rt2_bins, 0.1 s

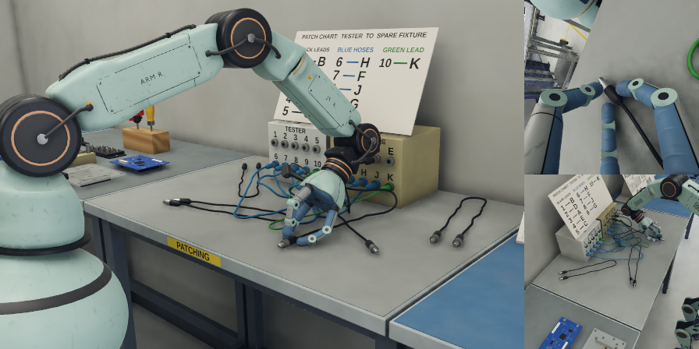R 379 -157 15, -78 2 -62, 62 -2 -79, 22, tips 0 -21 147, 17 5 145, -18 5 145. Base. Camera -370 -846 415, 67 69 -26, 71 -70 -4

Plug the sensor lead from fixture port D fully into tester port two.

0 128 128 128 128 128 128 251 128 132 128 120 123 124 136 123 124 128 128 128
